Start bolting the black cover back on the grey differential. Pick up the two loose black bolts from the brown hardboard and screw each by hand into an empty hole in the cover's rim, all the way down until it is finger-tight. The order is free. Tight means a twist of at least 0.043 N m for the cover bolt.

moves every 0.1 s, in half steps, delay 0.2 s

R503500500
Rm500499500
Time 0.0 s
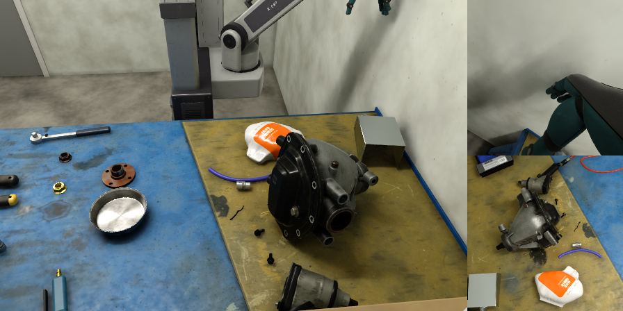C544 R610615548500600500600500508093t515490622i521603619m504605623r487605619l472601598e568583551

Ri498500500m500485501r500493502l500498501
Ri496500500m500461494r500464501l501481507
Ri495500500m501442477r501442485l504457503
Rm502449466r503439464l509440482
Rm502471471r504462462l509452467
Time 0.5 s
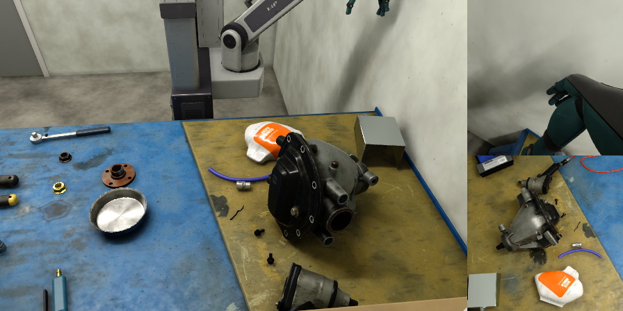C544 R610615548500600500600500508080t515490622i518603619m504566617r487570620l473581605e568583551

Rr503484472
Rm501497493r501496490l502495487
Rm500499497r500499494l502498494
R496502487501502501500t500504500i499497501
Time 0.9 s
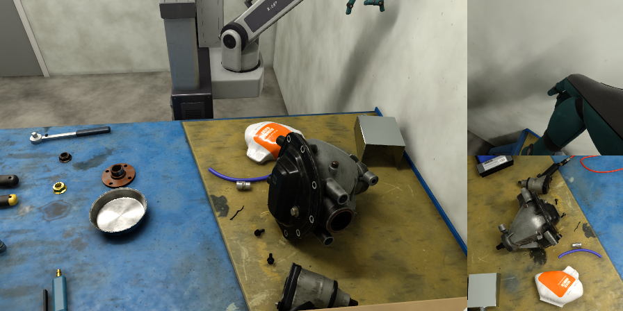C544 R610615548500600500600500508065t515490622i516603619m506537588r491532581l481534574e568583551

R482502469503506503500t500508500i499494502
R468504447506508503500t500510500i499491503
R458506429506512503500t500511500i500490503
R447510416506514503500t500511500i500490502
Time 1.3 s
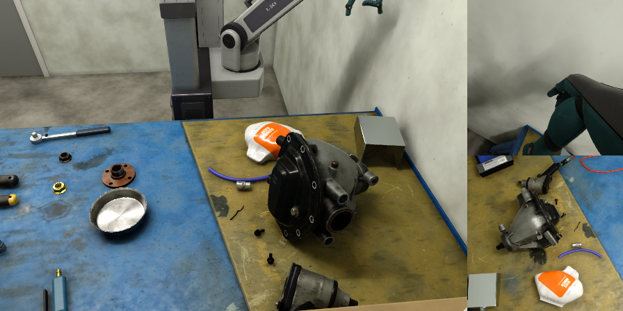C544 R606616542499600502600501505055t515497622i515597620m506537587r491532579l482532571e565583546

R440510409506516503500t500511500i500489502
R436512408506518503500t500510500i500489501
R433514408506520503500t500507500i500490501
R432516409504520501500t500506500i500490500
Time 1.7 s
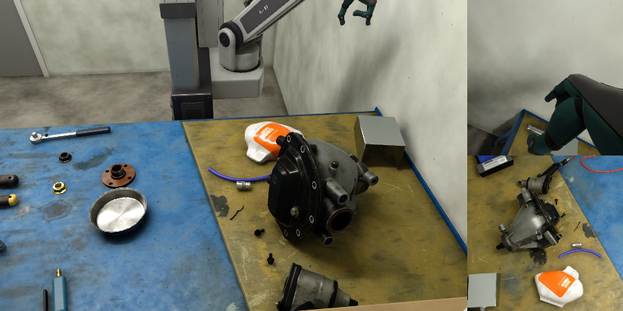C544 R594618524499600507600502494035t515510622i515584623m506537587r491532579l482532571e555585533

R429518409504520501500t500504500i500490500
R428518414504520501500t500505500
R426518415503520500500t500506500i500494500
R423518418503522500500t500508500
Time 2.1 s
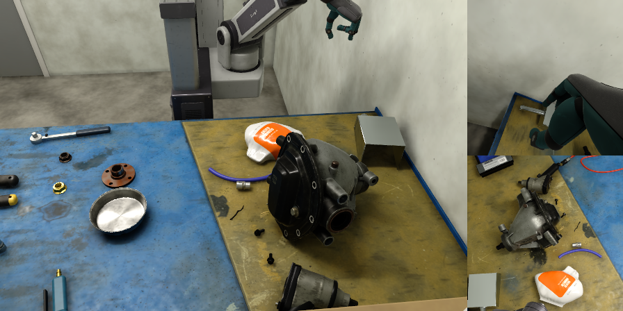C544 R579621506501599512598502479022t515517622i515572623m506537587r491532579l482532571e543587519

R422520419501522501500t500504500
R422520419501522501500t501506498i501490498m500499499r500499498l501500499
R421520421501522501500t500501500i499500500m500499500r500500499l501500500
R421522421500522500500t500502500i500499500m500500501
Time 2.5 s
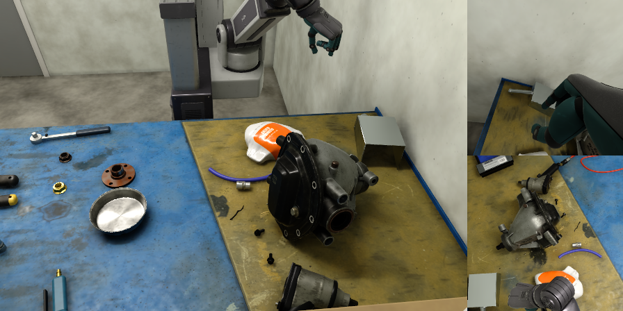C544 R562625489504599514594501465013t515524622i516567623m506536587r491531578l482532570e529591508

R421522421499522501500t500508498i501495499m500500498r500499497l501500499
R422522419500524503500t500501500i500502500m500501500r500500499l500500501
R423522418500524503500
R428524414499522501500r500500501
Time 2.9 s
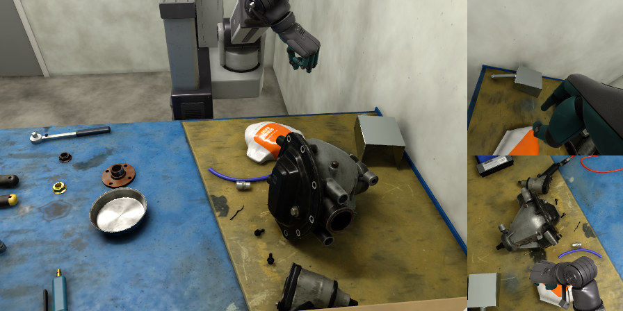C544 R545630473506599515587502451005t516529621i516563622m506536586r491531577l482532569e516594497

R432524412499522501500
R436526411499522501500i500501500l501501500
R440528409499520504500
R444530405499520504500
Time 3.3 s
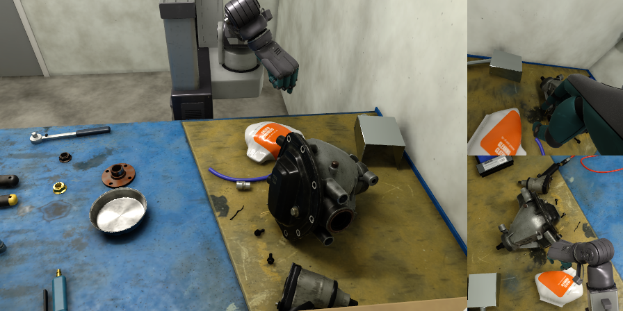C544 R530635455509599514578502437011t515526622i515568623m506537587r491531579l481532571e504597485

R450532402499520501500
R456536402497518500500
R461540402497516500500
R468544400499514501500
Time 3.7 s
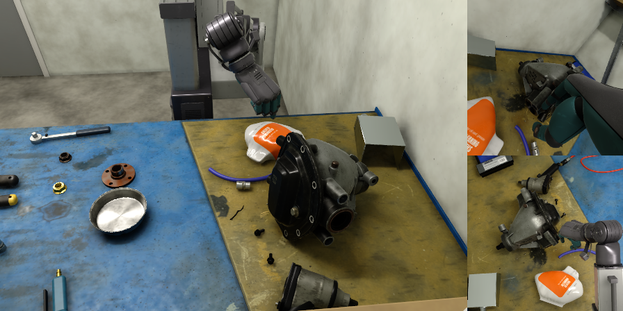C544 R519642435510599513569503428012t515526622i515568623m506537587r491531579l482532570e496602469

R474548400497512500500
R480554400497512500500
R485558403497510497500
R494566405499508496500
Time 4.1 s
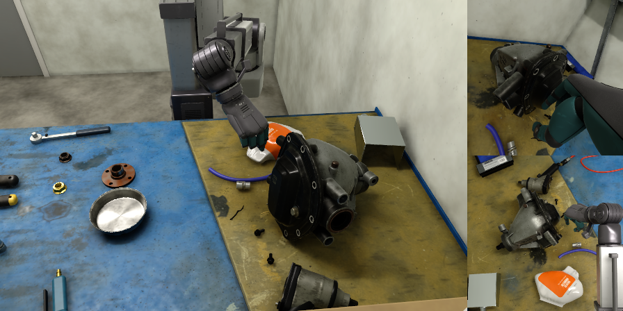C544 R513652415512599512562502422012t515526622i515568623m506537587r491531579l482532570e491609452

R500572411499508496500
R505578416500506494500
R511584425501504493500
R514588439503500494500
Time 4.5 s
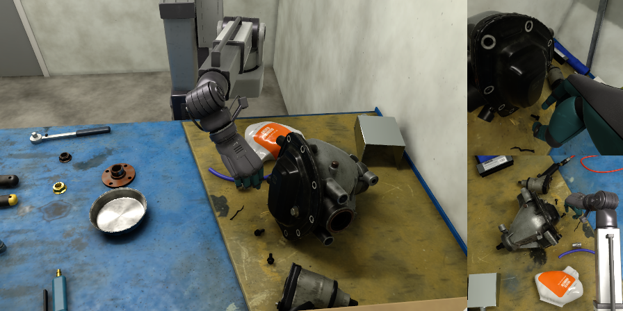C544 R511667396516598512558500419012t515526622i515568623m506537587r491531579l482532570e489622435

R516586452501498496500
R515572467501498496500
R514556483503498497500
R510534493501500499500
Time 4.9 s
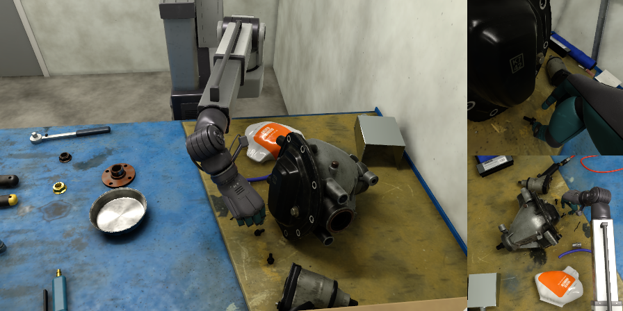C544 R514685385520597514559500419012t515526622i515568623m506537587r491531579l482532570e489638423

R506514497
hold
hold
hold
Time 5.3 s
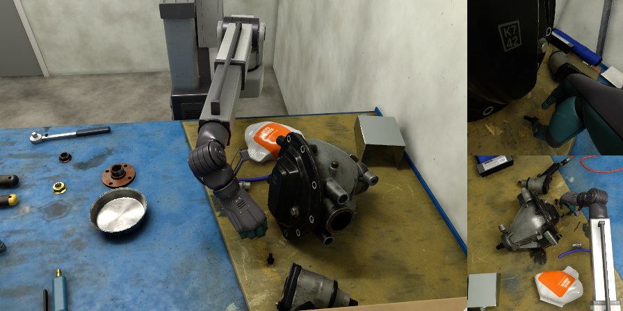C544 R515689384521597515559500419012t515526622i515568623m506537587r491531579l482532570e490642422

hold
R503496503
R504494504
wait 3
R500500503
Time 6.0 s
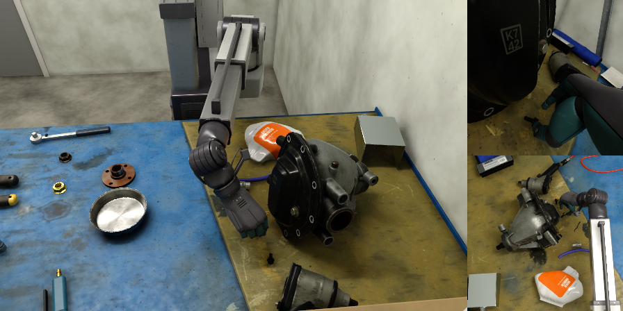C544 R515689384521597515559500419012t515526622i515568623m506537587r491531579l482532570e490642422

R496504504500502500500
R494506506
R494506506500504500500
R496506504
R500508503
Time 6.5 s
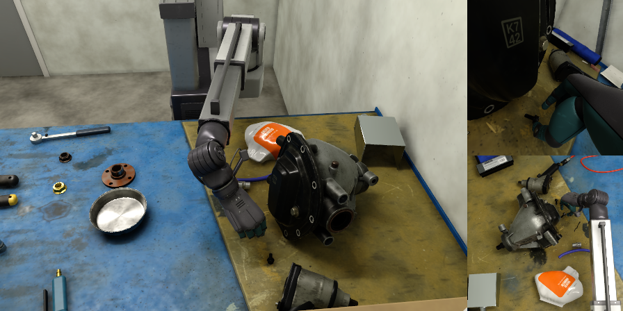C544 R514690385521597515558500418012t515526622i515568623m506537587r491531579l482532570e489643423

R504508501
R506508500
R506510500
R506510503
